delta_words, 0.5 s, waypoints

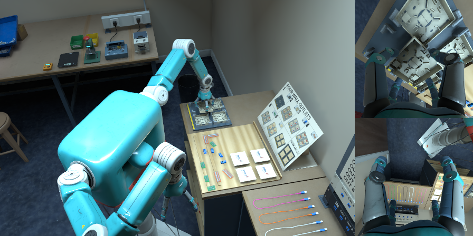R -64 856 517, 0 100 0, 47 0 88, 126, tips 0 -73 123, 72 0 123, 0 72 123, -72 0 123. L 92 1271 1434, 0 100 1, 99 0 16, 81, tips 0 48 123, 47 0 123, 0 -46 123, -47 0 123. Base. Camera 2170, -5 69 72, 100 7 0

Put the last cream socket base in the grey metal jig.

R right 1 tipaway 0 L left 40 down 4 away 44 cw 1 close 15t500486499i478500496m500521496r522500496 B501500500
